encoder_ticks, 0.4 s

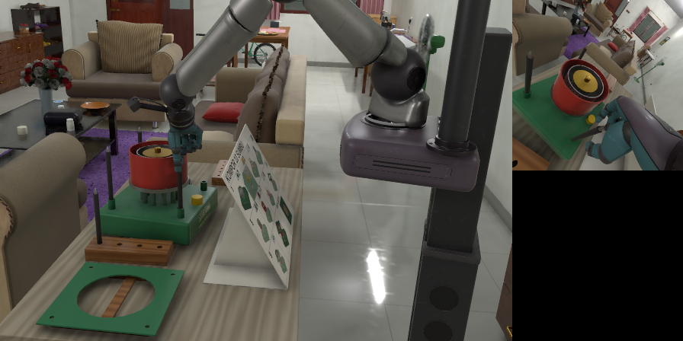R joints -46 56 -39 95 -9 39 102, 557 51 216, 0 0 -100, 30 -95 0, 24, tips 15 20 124, 15 74 126, 7 44 73, -10 40 64, -21 39 57. Torso joints 858. Base. Camera -3 1185 666, 28 -89 -35, -95 -31 3
1520,2689,1609,3127,1943,2489,3204,24,15,20,124,15,74,126,7,44,73,-10,40,64,-21,39,57,858,0,0,2048

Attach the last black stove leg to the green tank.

1519,2682,1607,3128,1941,2494,3200,24,15,21,124,15,74,126,7,44,74,-10,40,66,-21,39,59,858,0,0,2048
